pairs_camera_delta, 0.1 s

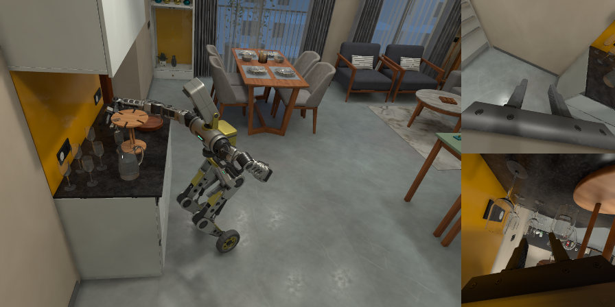R -810 -197 2012, 3 83 -55, 77 34 55, 42. L -99 162 1295, -77 63 11, -35 -56 75, 42. Base. Camera 1211, 9 -82 -57

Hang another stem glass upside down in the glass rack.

R: position x=-8 y=+0 z=+8 rotation rx=+3.5 ry=-5.7 rz=+7.1 | L: position x=+0 y=+0 z=+0 | base forward=+0 left=+0 turn_left=+0.0
